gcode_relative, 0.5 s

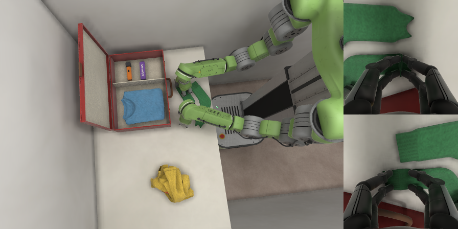R 462 -138 16, 0 0 -100, -37 93 0, 33, tips 18 -24 146, 18 24 146, -18 24 146, -18 -24 146. L 467 46 14, 0 0 -100, 44 90 0, 0, tips 18 9 145, 18 -7 144, -18 -8 145, -18 8 144. Base. Camera 565 253 1257, -2 -19 -98, -99 11 -1

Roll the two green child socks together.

T1 G91 G1 X0.0 Y0.0 Z0.0 A0.0 B0.0 C0.0 S0.0
T1 M100 (thumb) 0.0 10.1 -1.9
T1 M100 (index) 0.0 -12.2 -3.3
T1 M100 (middle) 0.0 -11.7 -3.2
T1 M100 (ring) 0.0 12.6 -3.2
